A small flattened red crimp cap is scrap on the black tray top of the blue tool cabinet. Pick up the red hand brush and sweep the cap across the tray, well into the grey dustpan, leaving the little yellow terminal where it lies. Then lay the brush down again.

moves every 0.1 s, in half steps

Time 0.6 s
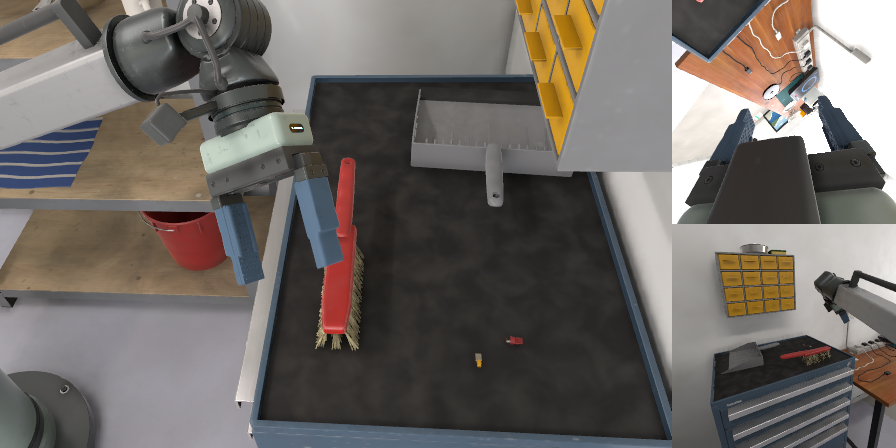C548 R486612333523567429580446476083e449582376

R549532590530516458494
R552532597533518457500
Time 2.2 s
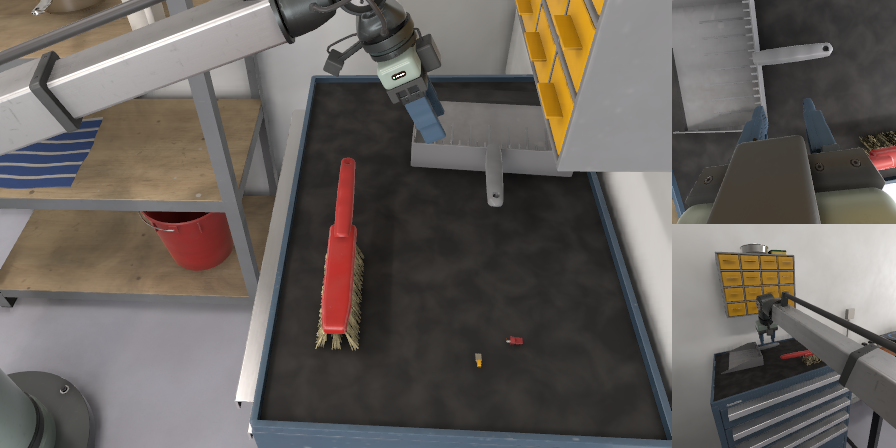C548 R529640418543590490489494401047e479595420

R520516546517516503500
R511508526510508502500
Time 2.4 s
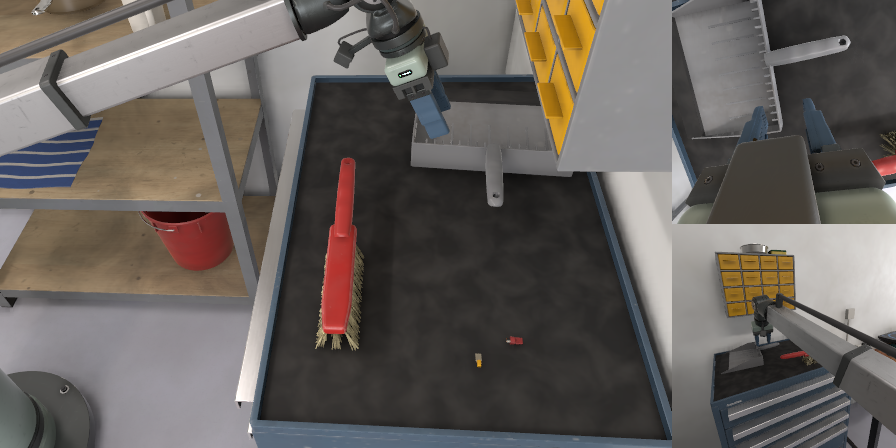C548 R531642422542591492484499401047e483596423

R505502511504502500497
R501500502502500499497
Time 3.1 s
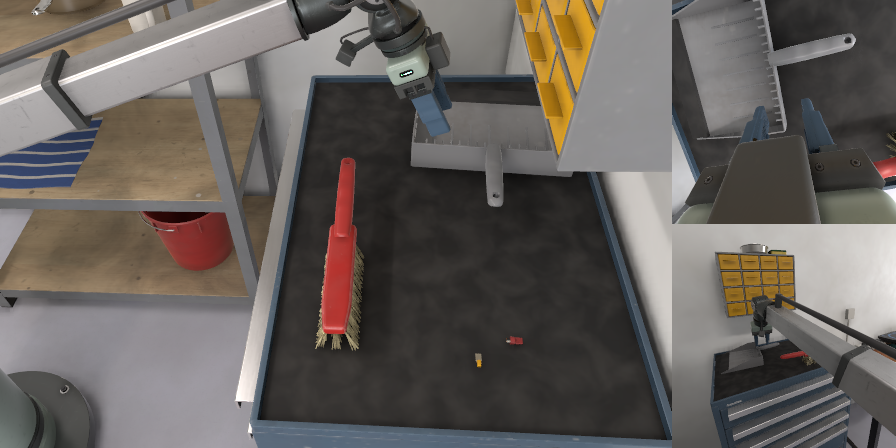C548 R531642423542591493483500401044e484596424

R506516504500500500497
R510532509500498500490
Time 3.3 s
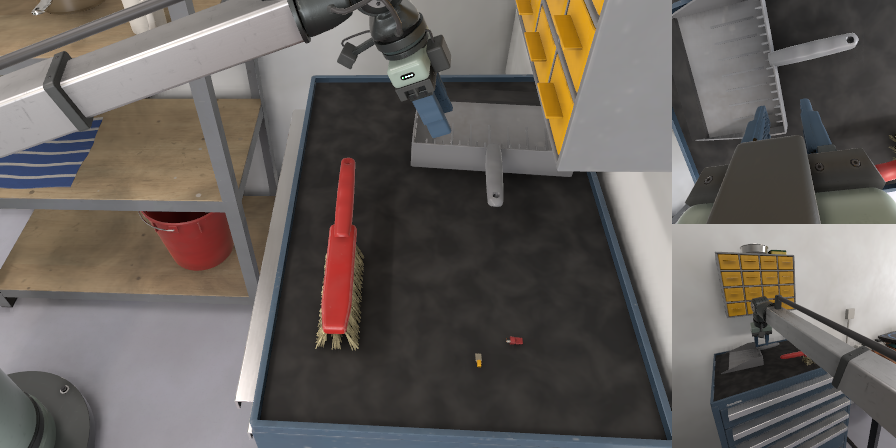C548 R532644423542591493484500401037e484597424

R515550509
R518558507500500500496
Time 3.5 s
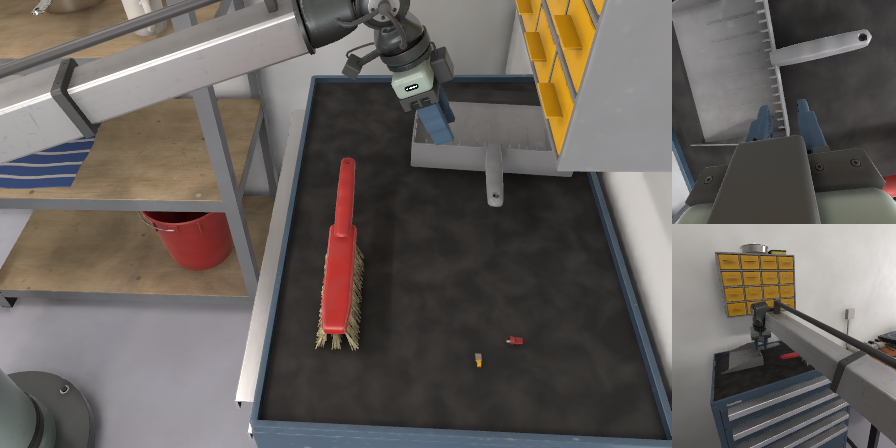C548 R534650424542591493484500401030e485602425

R524558505
R522550499500500500497
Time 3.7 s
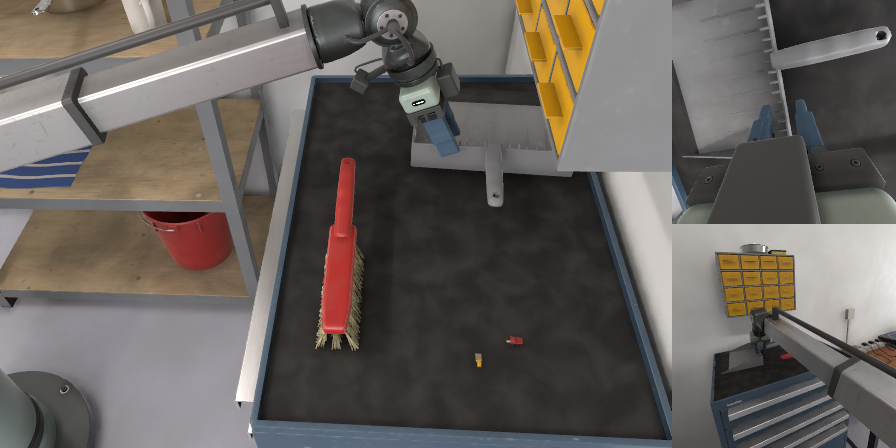C548 R537656424542591493484500401027e488607425

R520542496
R516534497
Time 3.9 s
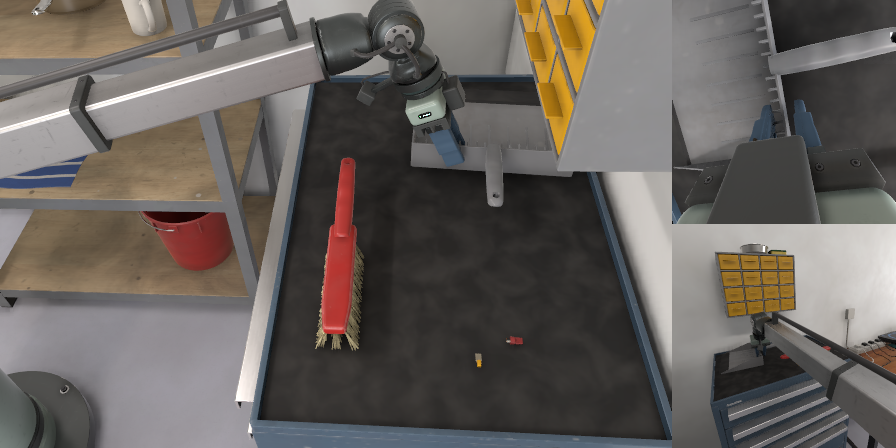C548 R539660424542591493484500401027e490612425

R509518500
R503506501
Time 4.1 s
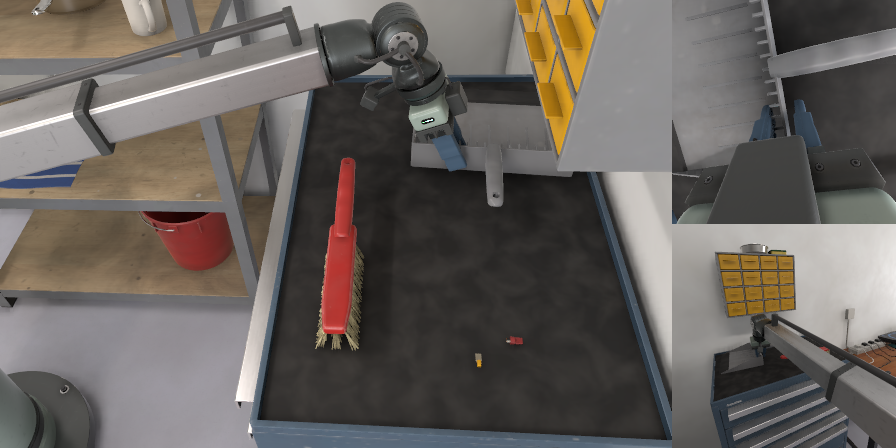C548 R539662424542591493484500401027e491614425

hold
R500500500500500500473
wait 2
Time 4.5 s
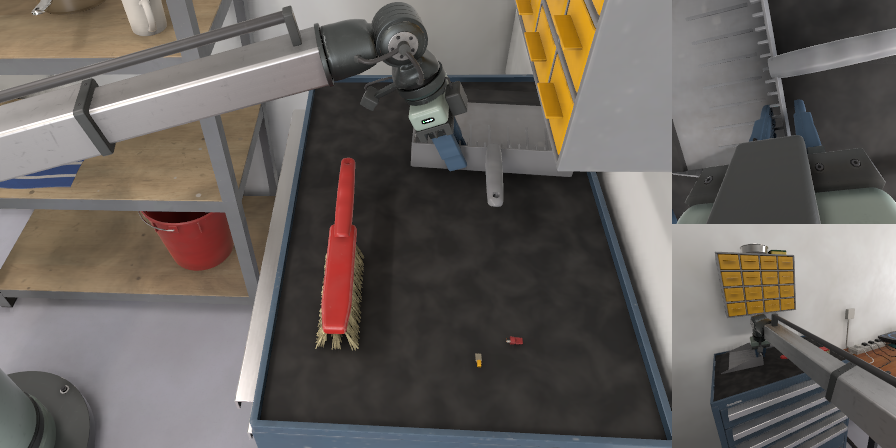C548 R539662424542591493484500401027e491614425

hold
hold
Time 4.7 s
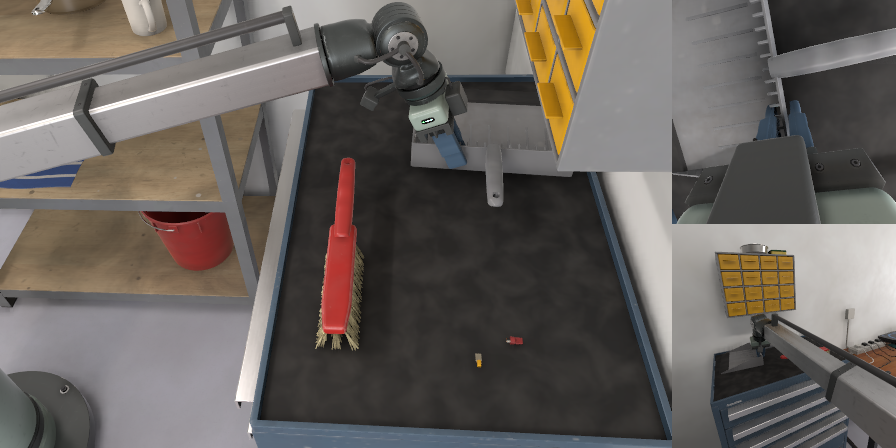C548 R539662424542591493484500401012e491614425

hold
hold
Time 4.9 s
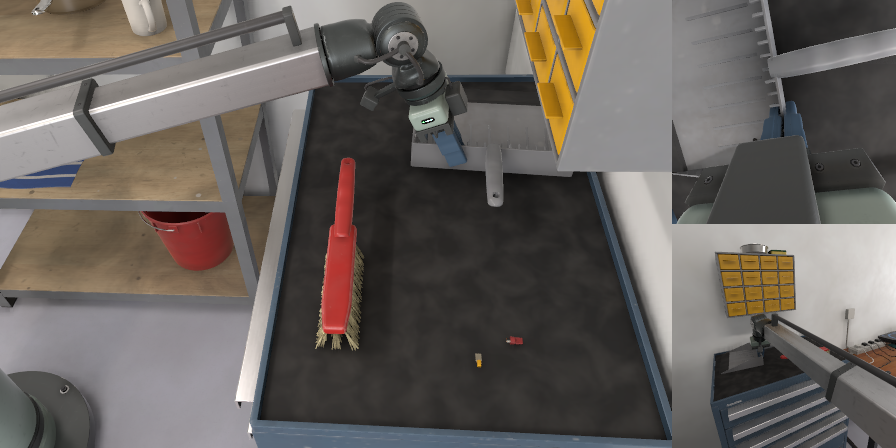C548 R539662424542591493484500401007e491614425

hold
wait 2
R502500490500498500500
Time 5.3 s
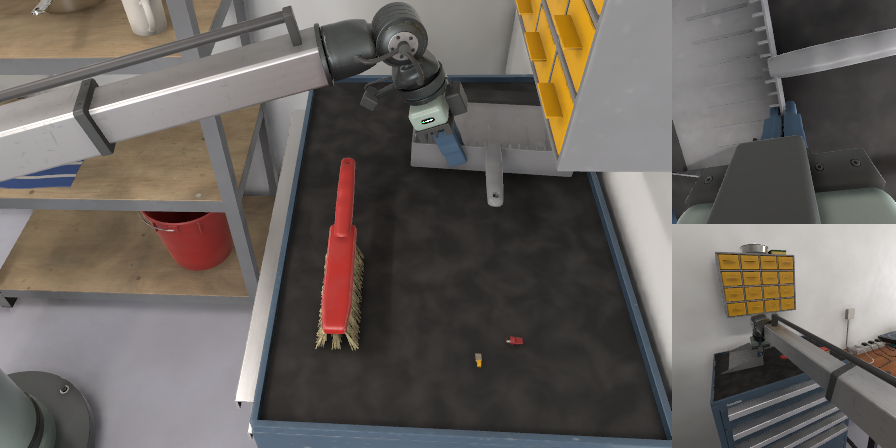C548 R539662424542591494484500401007e491614425

R505500478500494500500
R509500470500492500500
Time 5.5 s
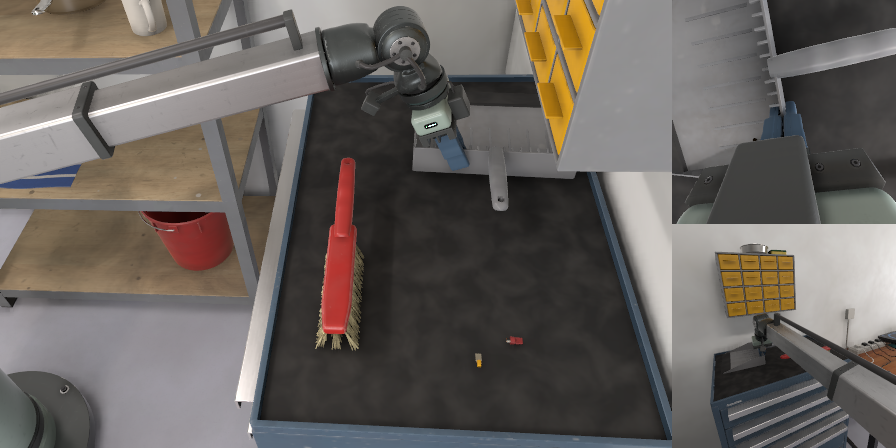C548 R540662421542591495487500401007e491614422

R508500468500492500500
R509500465500492500500
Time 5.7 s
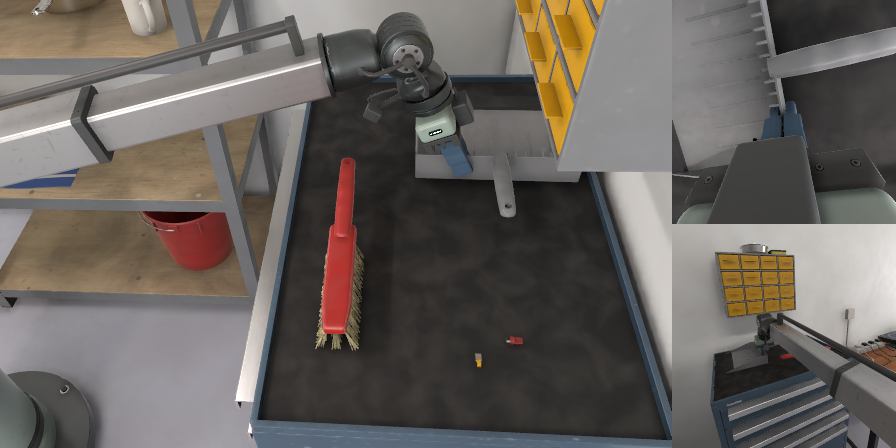C548 R541662417542591496490500400007e492614419

R510500467500492500500
R509500470500494500500
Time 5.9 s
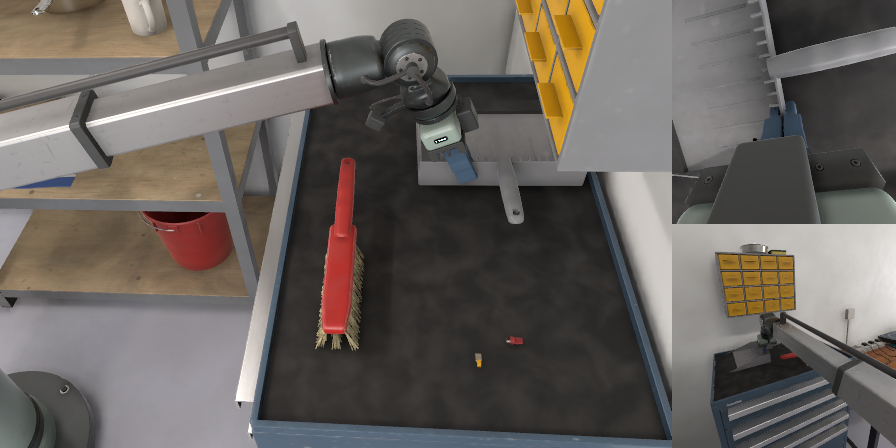C548 R542662414542591497493500400007e493614415

R506500475500494500500
R504500485
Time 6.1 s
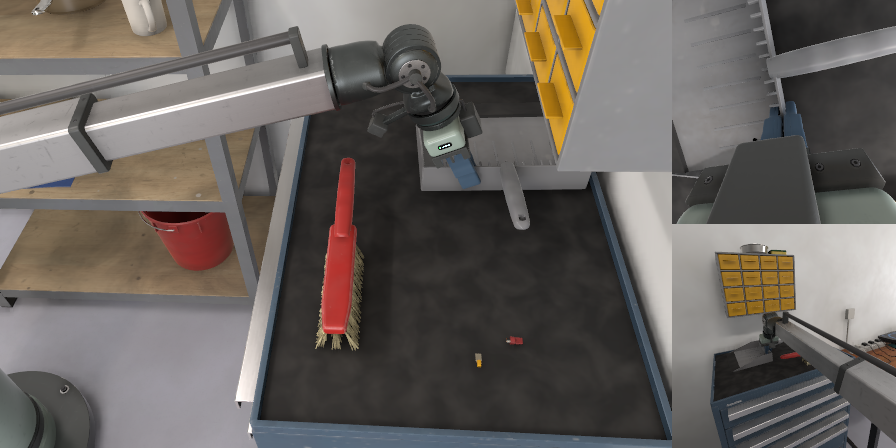C548 R543662411542591498495500400007e494614412

hold
hold
R498500501500500500523
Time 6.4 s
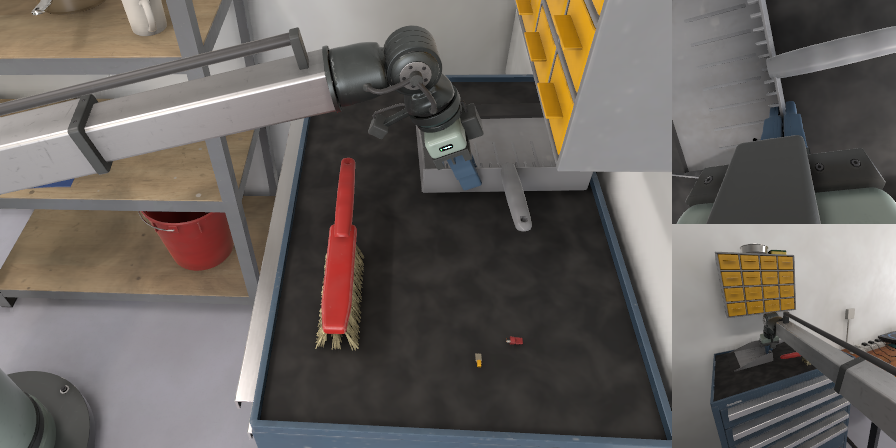C548 R543662411542591498495500400007e494614411

hold
hold
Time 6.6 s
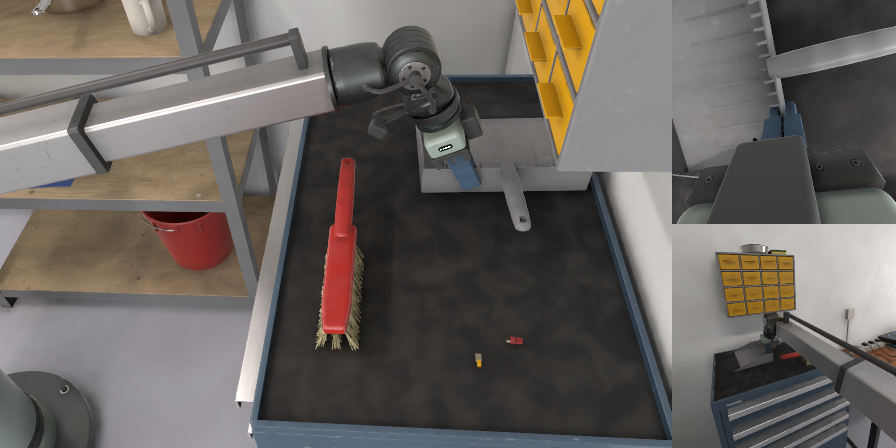C548 R542662411542591498495500400009e494614411

hold
hold
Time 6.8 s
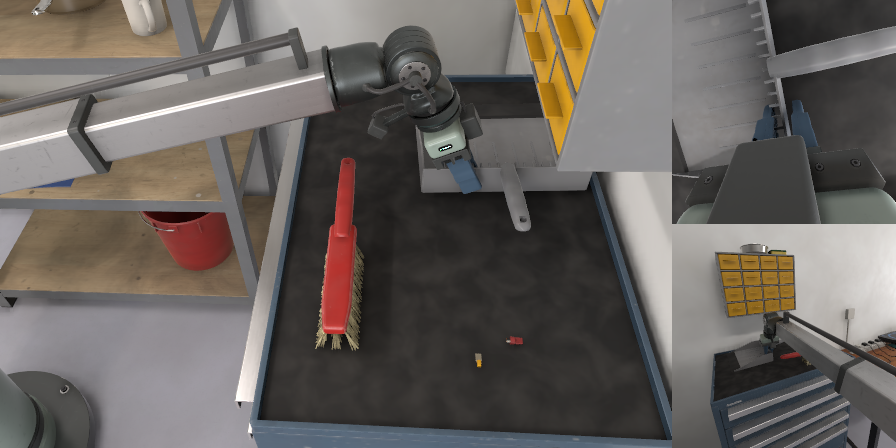C548 R542662411542591498495500400027e494614411

hold
R500498500
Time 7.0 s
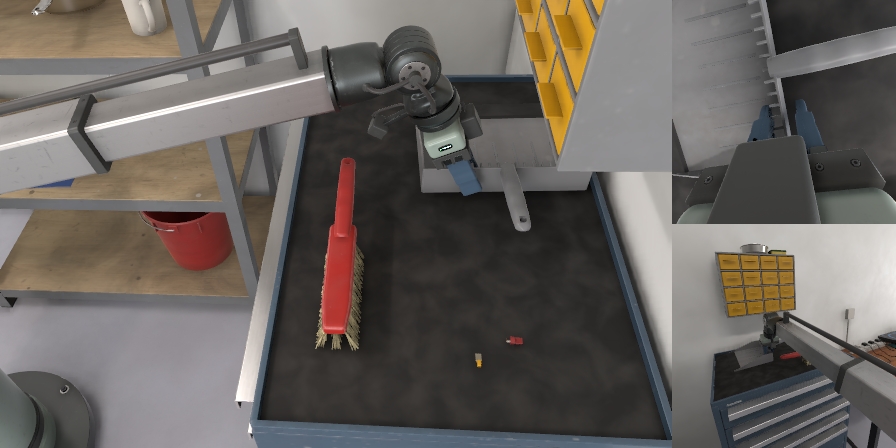C548 R542662411542591498495500400030e494614411

R494486501
R487470501500500500507
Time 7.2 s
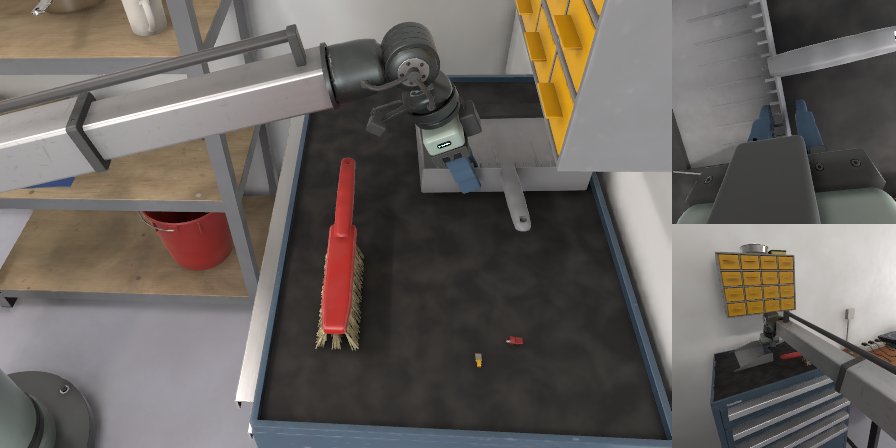C548 R541660411542591498495500400030e493613411

R477448502
R465430500500504500512
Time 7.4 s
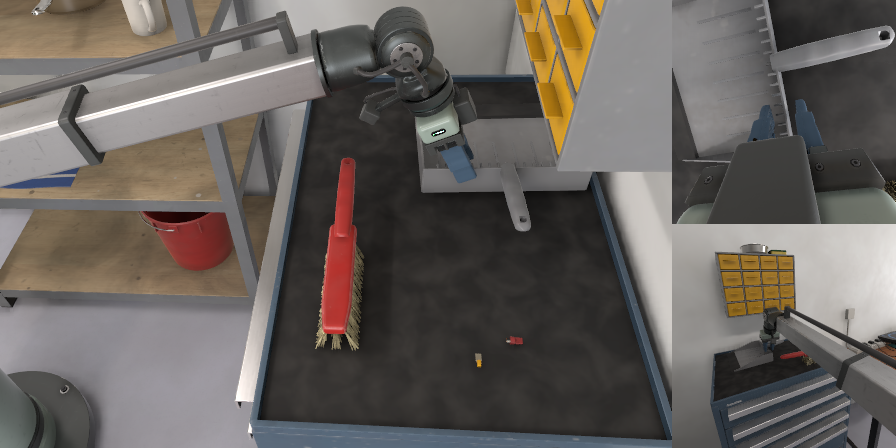C548 R539653411542591498495500400031e491608411

R452420495500514500500
R446428491502526499510
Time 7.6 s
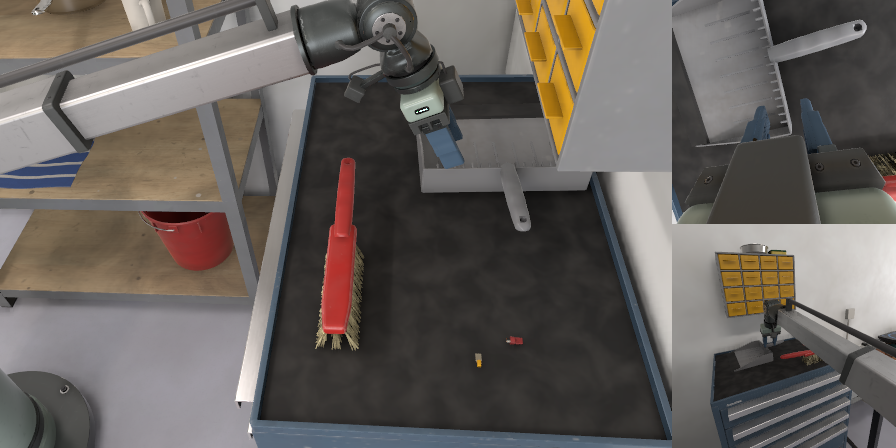C548 R533645411542591495488501401045e486600412

R443448486504542498500
R445474481505556498500
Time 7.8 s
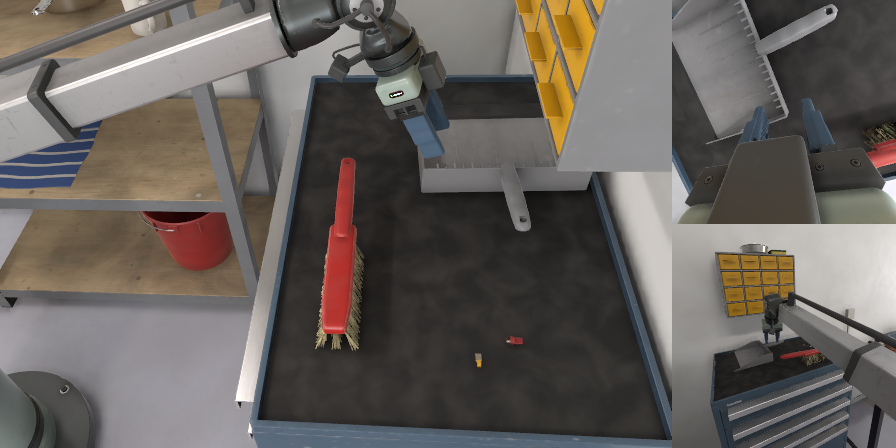C548 R527640409541590490471502404045e480595413

R449490479505564496500
R451498478505564496504
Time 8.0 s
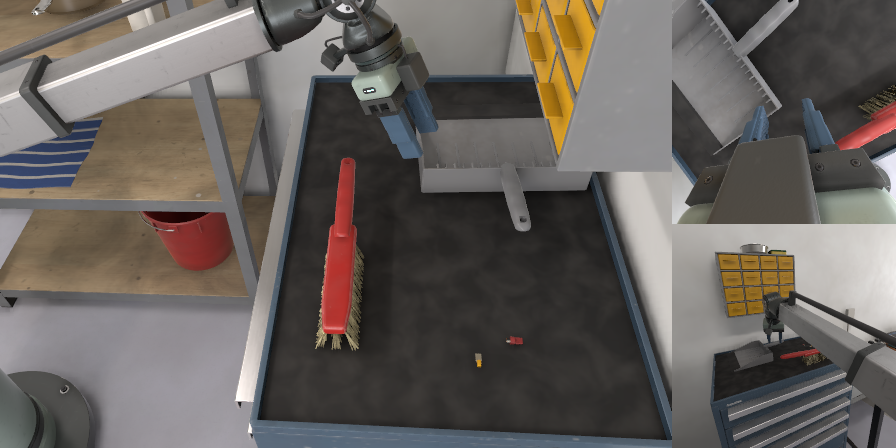C548 R521639407539590481448505415049e475594415

R452500480505562496500
R452500480505562496500
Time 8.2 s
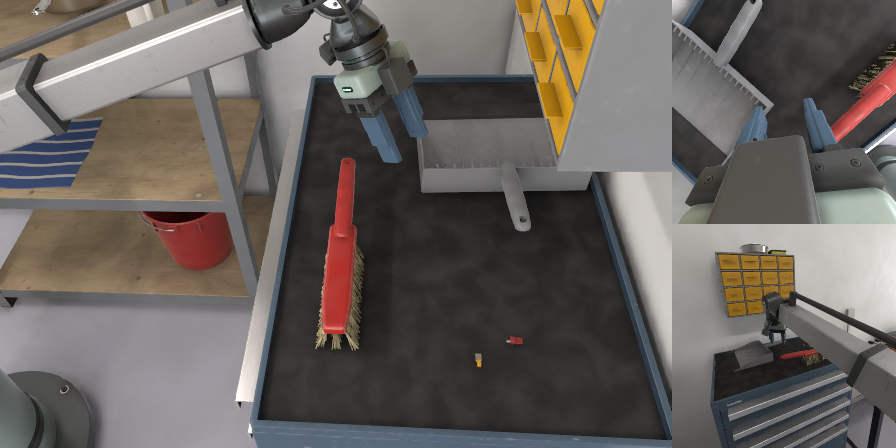C548 R516639405536590474430508429049e472594417

R450500481505564496500
R452500480503564497505
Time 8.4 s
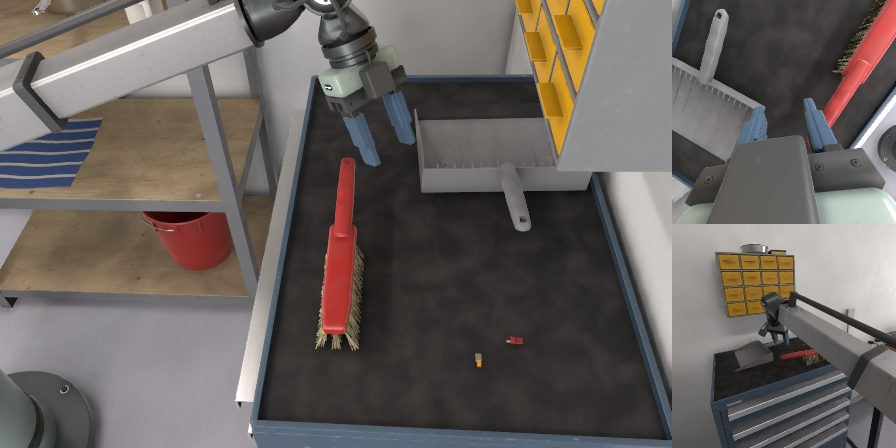C548 R510639403530590468415510448053e469594419

R450500481502564495500
R450502481502564495500
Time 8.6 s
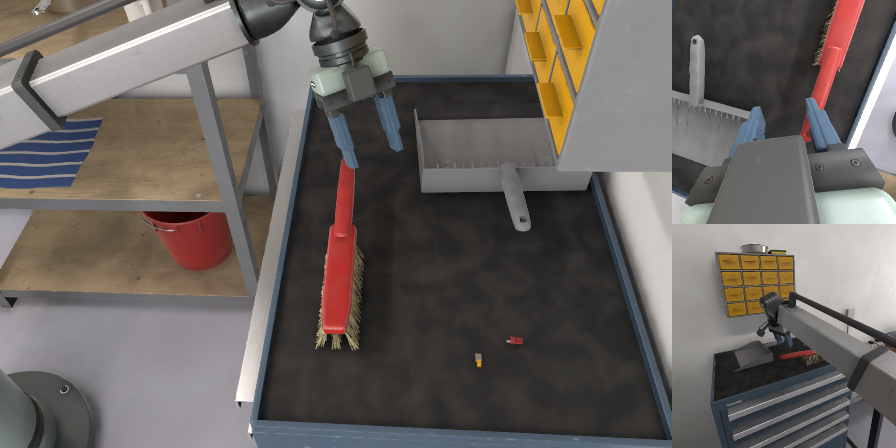C548 R505639401524589462405512470054e468595420

R452500482502560495500
R460500485502552495500
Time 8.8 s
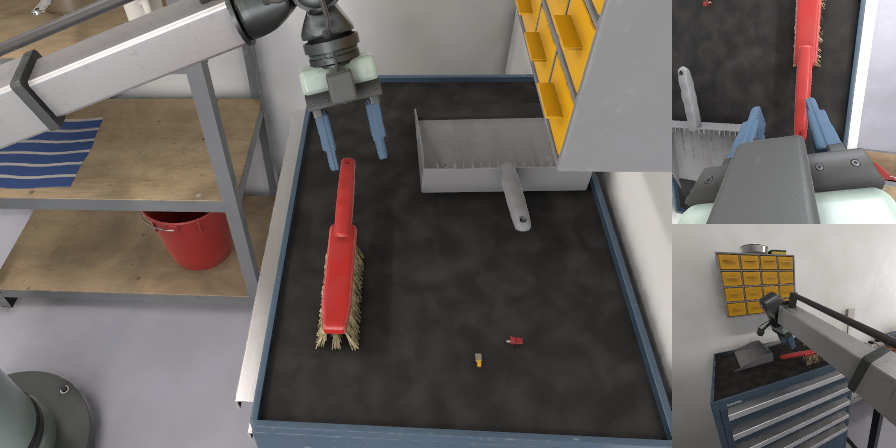C548 R500639399517589458401514491054e467595421

R469500490501538497500
R479500492499526498503
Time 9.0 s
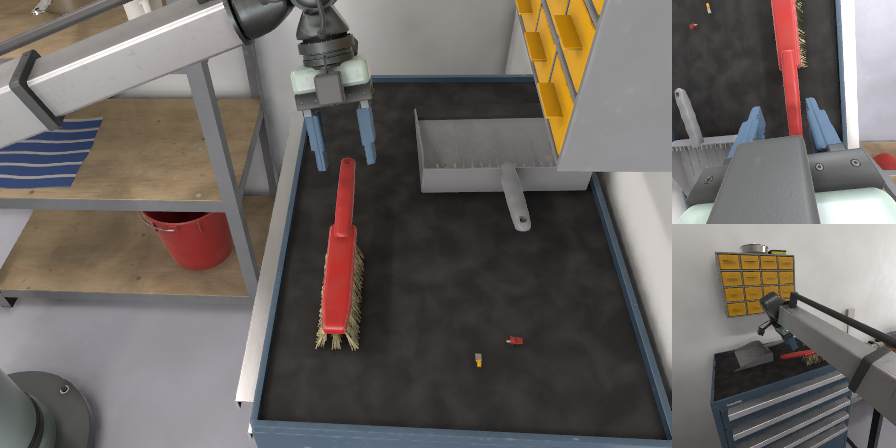C548 R497639398512589456401515504054e466595420

R490500498499512498500
hold
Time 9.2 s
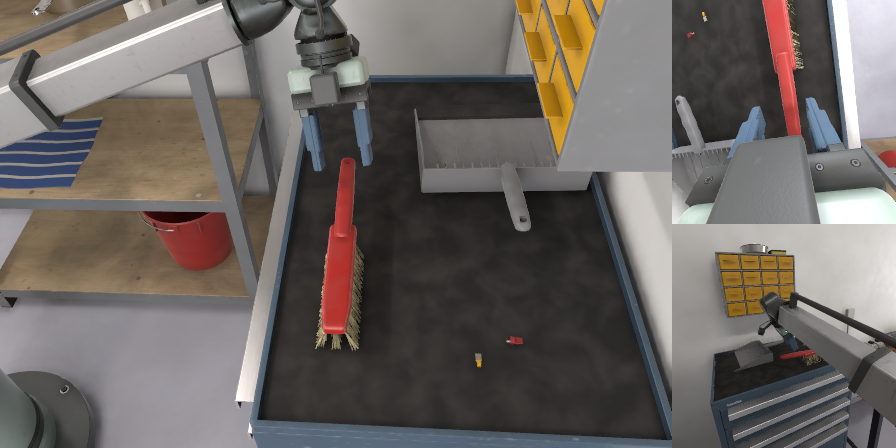C548 R496639398511589456402516507054e466595421

hold
R500500500501500502503
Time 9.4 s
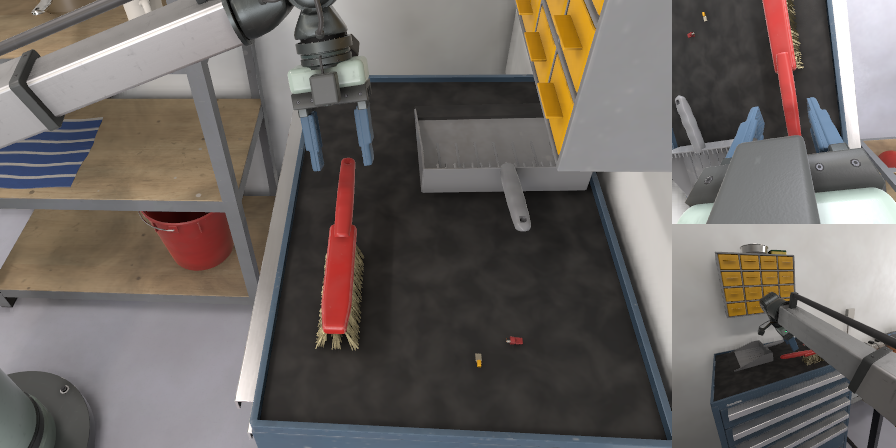C548 R496639398511589456402516507057e466595421

hold
R500500500500500500500
hold
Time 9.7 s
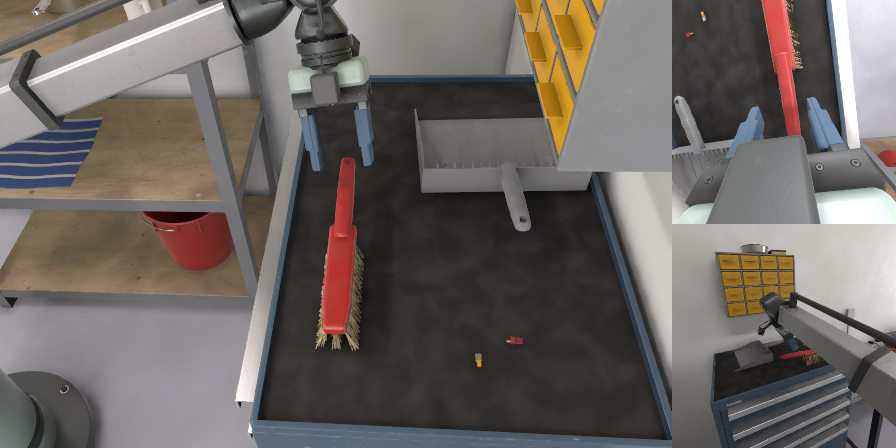C548 R496639398511589456402516507057e466595421

hold
R501514493500500504500
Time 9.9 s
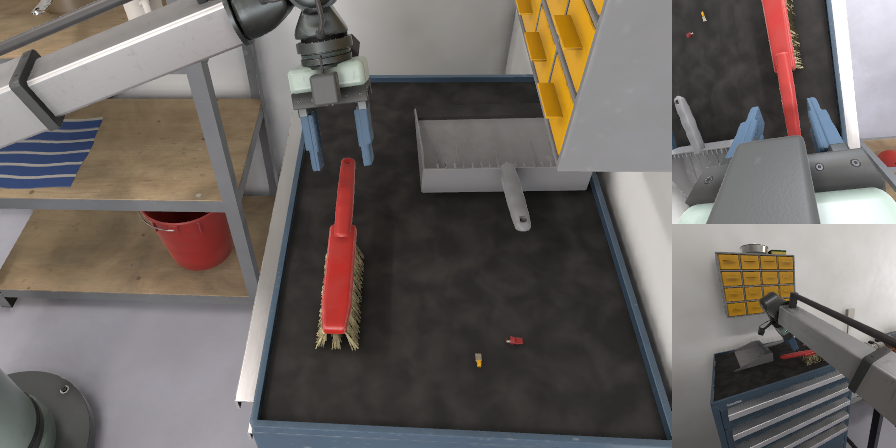C548 R496640398510589456401515507057e466595421

R500530485500500511500
R500548476500500515500
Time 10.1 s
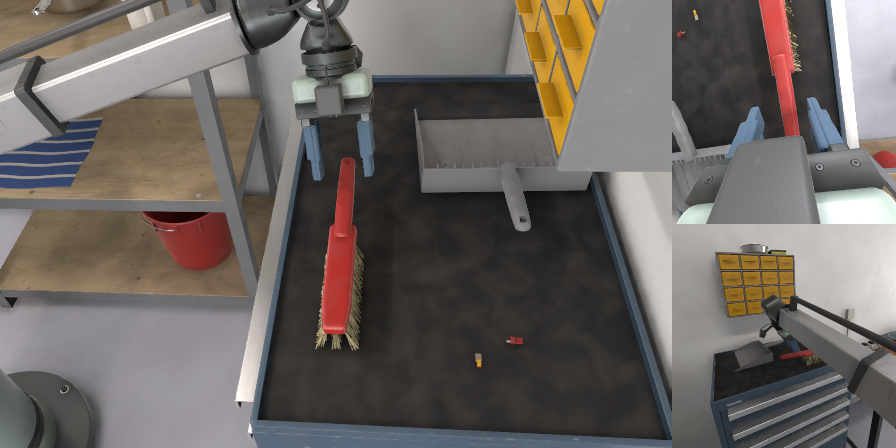C548 R496644396506590456401510507057e468597419

R500562471500500520493
R500562471501500517500
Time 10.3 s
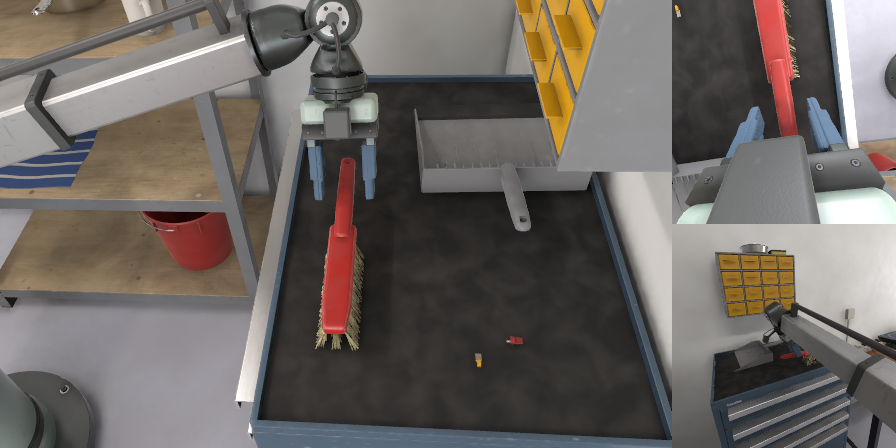C548 R496651392500590456400503507057e471603416

R500554476502500510488
R499544478
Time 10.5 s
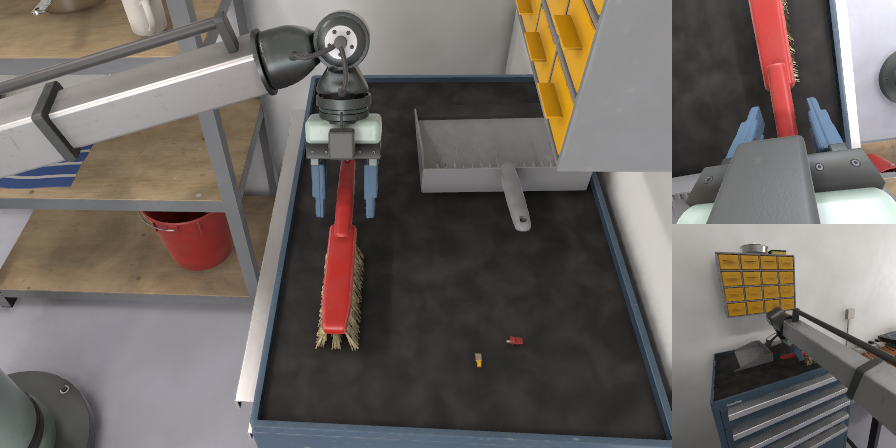C548 R496656390497590457400500507052e473608414

R499534483
R499518492
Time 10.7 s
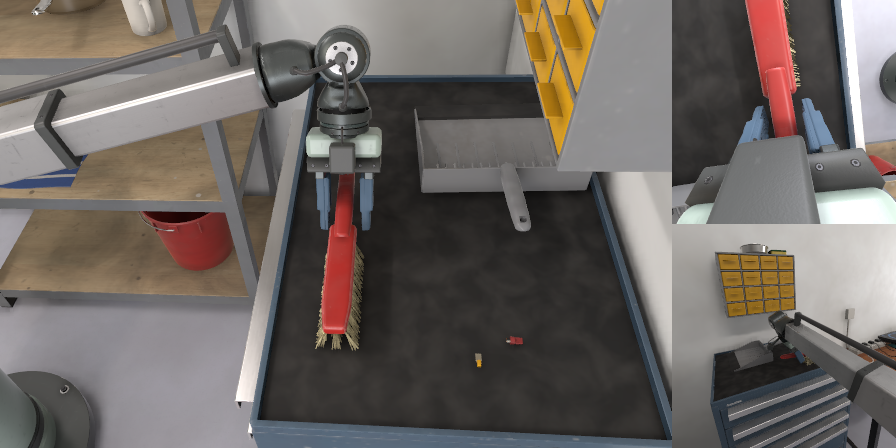C548 R496660388497590457400500507045e473612412

hold
hold
R500498500500500500460
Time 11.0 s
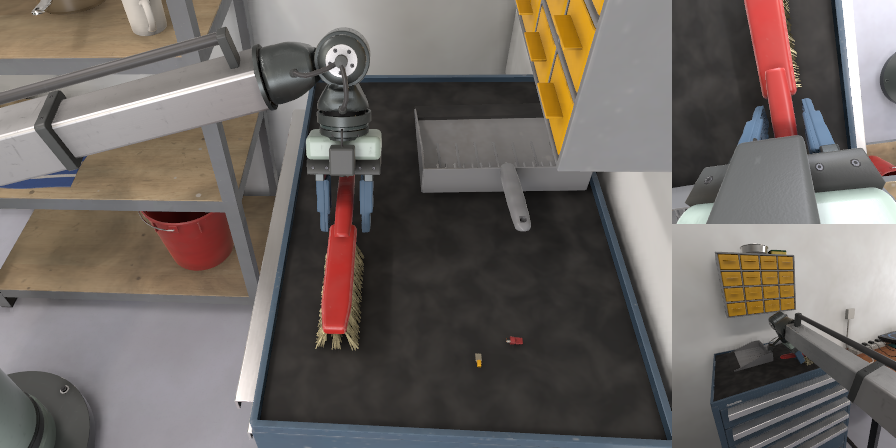C548 R496660388497590457400500507045e473613411

R500498500500500500460
R500500500500500500460
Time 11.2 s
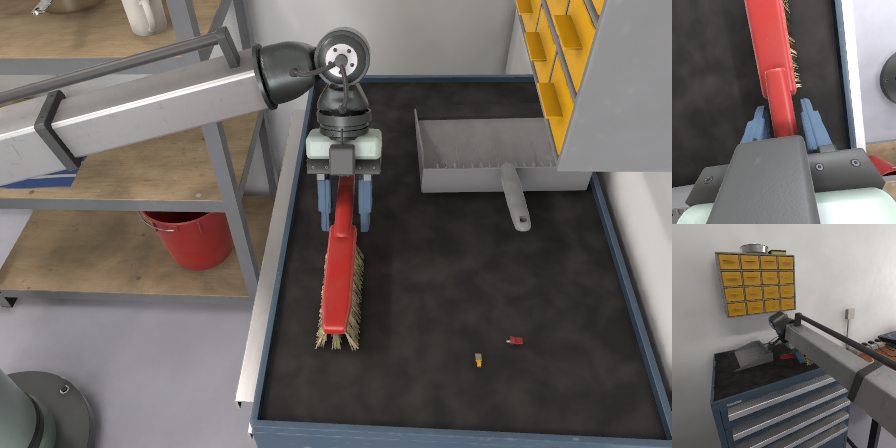C548 R496660388497590457400500507037e473612411

R500500500500500500460
R500500500500500500467
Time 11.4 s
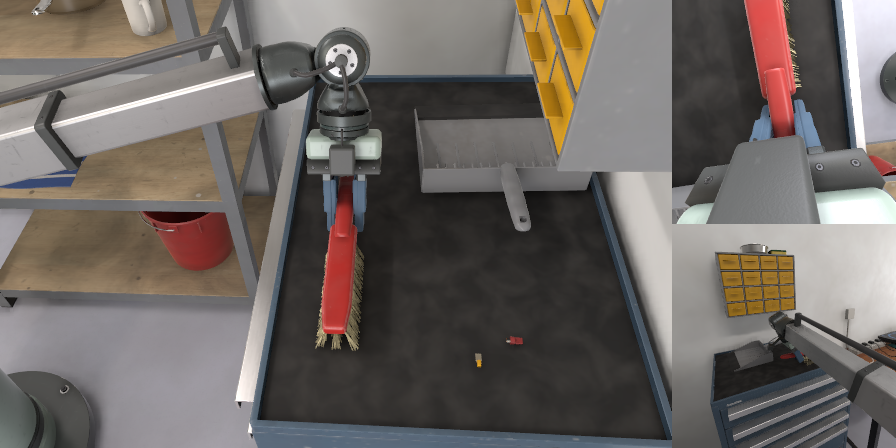C548 R496660388497590457400500507027e473613411

hold
hold
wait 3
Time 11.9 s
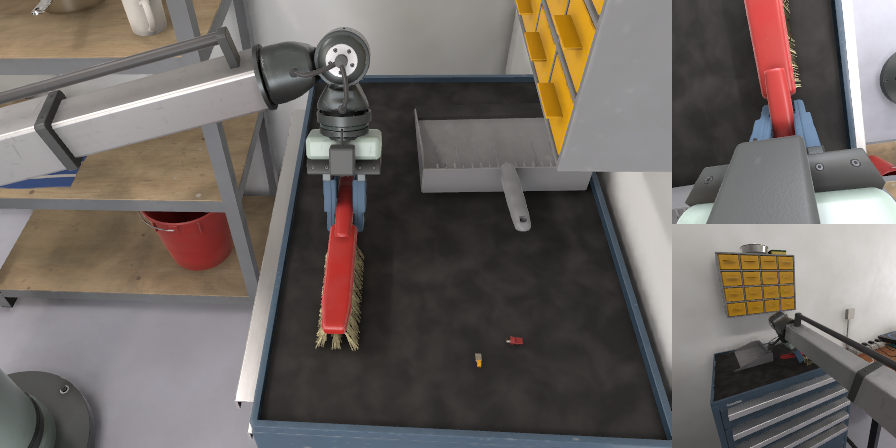C548 R496660388497590457400500507026e473613411

R500486500
R504472498500498500500
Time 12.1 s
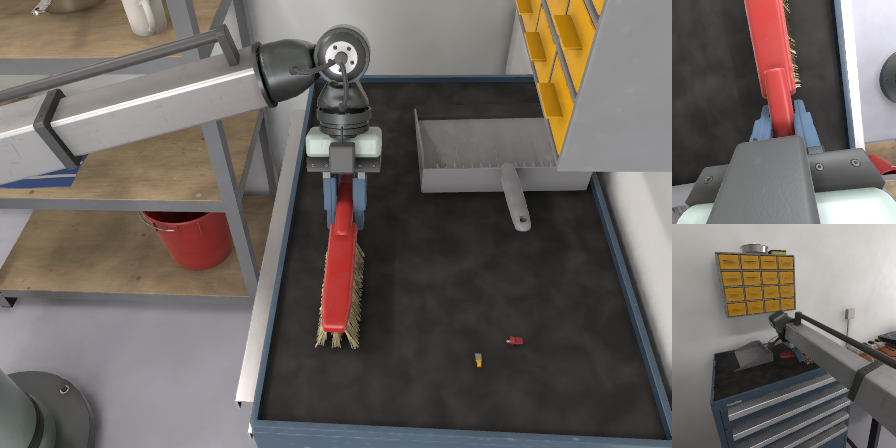C548 R496658388497591458400500507026e473612411

R517458490498492501500
R538452481498482501500
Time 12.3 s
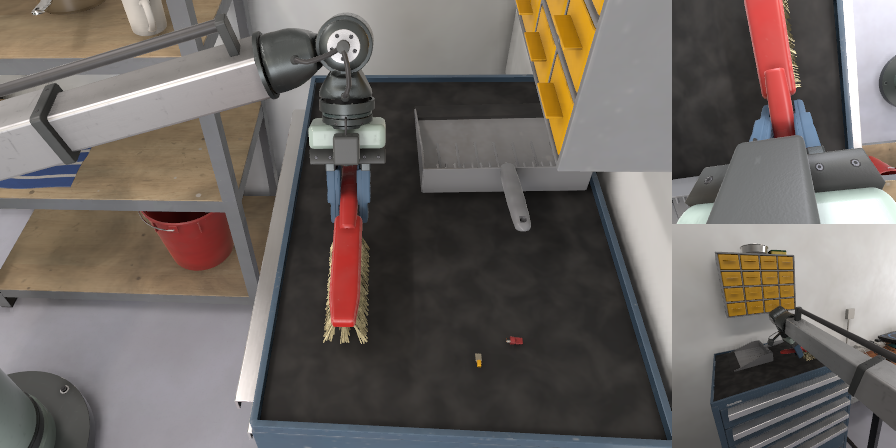C548 R498653387499590457400500503026e474608410

R561466469498470501500
R577486461497462499500
